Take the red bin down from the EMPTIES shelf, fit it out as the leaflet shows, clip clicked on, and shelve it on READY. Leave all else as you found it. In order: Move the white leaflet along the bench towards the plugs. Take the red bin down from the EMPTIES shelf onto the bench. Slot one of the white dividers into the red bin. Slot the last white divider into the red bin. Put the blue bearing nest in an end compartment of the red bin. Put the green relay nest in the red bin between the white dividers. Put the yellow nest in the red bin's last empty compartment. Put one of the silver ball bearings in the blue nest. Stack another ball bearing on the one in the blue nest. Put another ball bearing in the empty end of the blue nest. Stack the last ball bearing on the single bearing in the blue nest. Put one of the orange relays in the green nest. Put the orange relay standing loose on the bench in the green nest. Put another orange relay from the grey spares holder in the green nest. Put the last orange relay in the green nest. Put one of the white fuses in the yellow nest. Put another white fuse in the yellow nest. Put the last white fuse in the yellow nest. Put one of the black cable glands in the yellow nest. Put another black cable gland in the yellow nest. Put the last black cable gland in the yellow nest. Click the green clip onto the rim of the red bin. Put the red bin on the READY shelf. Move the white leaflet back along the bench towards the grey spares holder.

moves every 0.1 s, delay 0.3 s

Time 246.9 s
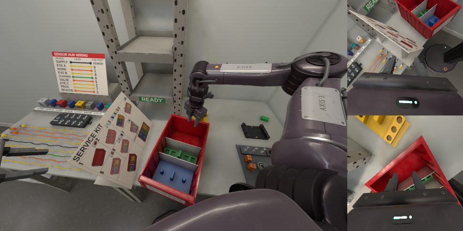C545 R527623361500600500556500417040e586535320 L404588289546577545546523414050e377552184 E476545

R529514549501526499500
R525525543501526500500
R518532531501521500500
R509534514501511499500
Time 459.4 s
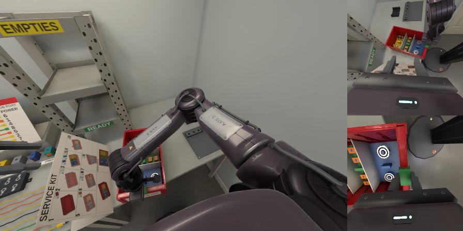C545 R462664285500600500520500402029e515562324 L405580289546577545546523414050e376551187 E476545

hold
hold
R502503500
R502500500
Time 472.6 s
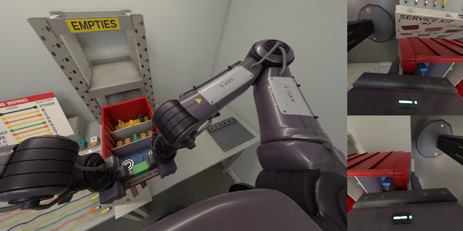C545 R486617295481598506541514410029e561531328 L458618283510598519459487590029e387532247 E476545

hold
hold
hold
hold
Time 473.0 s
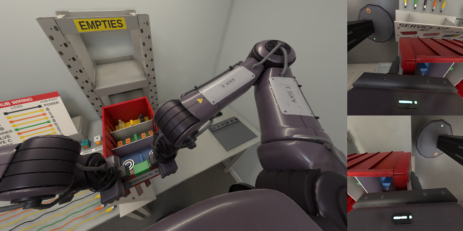C545 R486617295480598506541514410029e561531328 L459618283509598519459487590029e386532247 E476545

hold
hold
hold
hold
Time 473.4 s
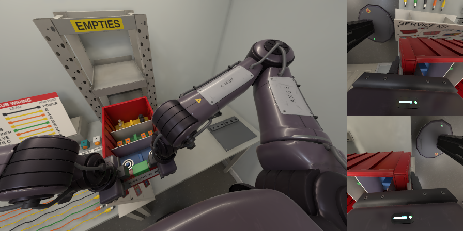C545 R485617295480598506541514410029e559531328 L458618283509598519459487590029e385532246 E476545

R502497510500500501500 L501498509500500501500
R499498521 L498499521
R495499528 L494500528
R492499529 L491500530
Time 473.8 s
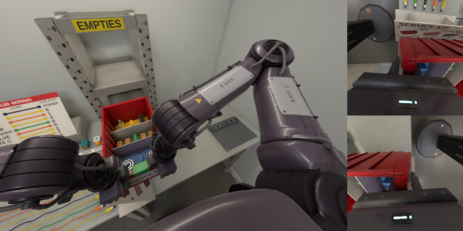C545 R485617295480598506541514410029e559531328 L458618283509598519459487590029e385532246 E476545

R489498529 L489499529
R488498528 L487499528
R487498527e496500501 L486499527e503499503
R484498534e494500501 L483499534e504499504
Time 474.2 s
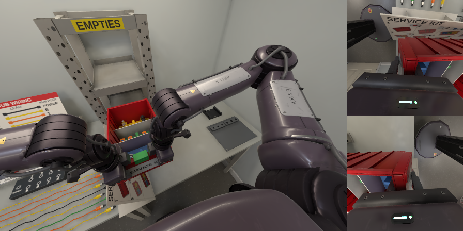C545 R483619306482598501541509409033e563534328 L456619294511599513459492591032e386534249 E476545

R479503546e493501501 L479504546e505501507
R475507558e493502501 L475508557e505502507
R471514568e492502501 L471513568e505502508
R468515573e492501501 L468514573
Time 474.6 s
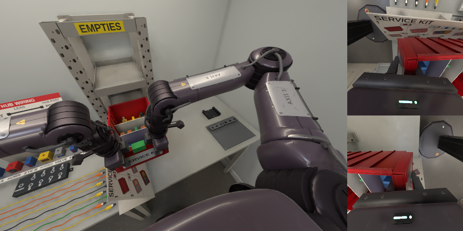C544 R478619319482598502542509410035e558536336 L450619307510599514460491591034e384536258 E476545

R496506515499500500500e509498498 L495506515499500500500 B501501502
R503503501500500500500 L501503502
hold
L491497508508499502500
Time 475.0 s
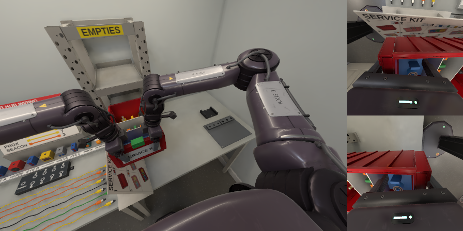C543 R470620335484599498543506410110e549537343 L443621322512599510460496592110e386537270 E476545

hold
hold
R494503522
hold
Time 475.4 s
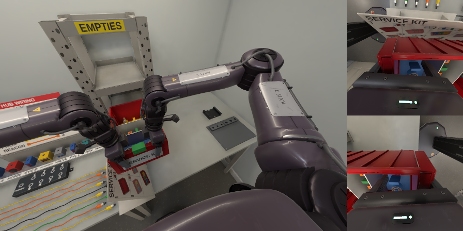C544 R476620322486599493543500410090e556536334 L448621310513599505461501592086e387536259 E476545

hold
hold
hold
hold
